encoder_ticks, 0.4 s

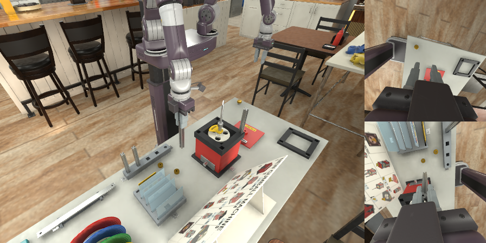R joints 26 30 29 94 -1 27 66, 410 -360 285, 0 -1 -100, -100 2 0, 15. L joints 23 17 28 113 0 21 70, 354 312 321, 0 0 -100, 100 5 0, 30. Torso joints 868. Base. Camera 835 -742 772, -57 52 -64, 69 73 -2
2343,2392,2379,3113,2037,2356,2803,15,2308,2246,2369,3333,2045,2289,2844,30,868,0,0,2048

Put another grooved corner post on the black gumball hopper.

2210,2436,2281,2986,2049,2537,2924,0,2308,2246,2369,3333,2047,2289,2842,30,868,0,0,2048
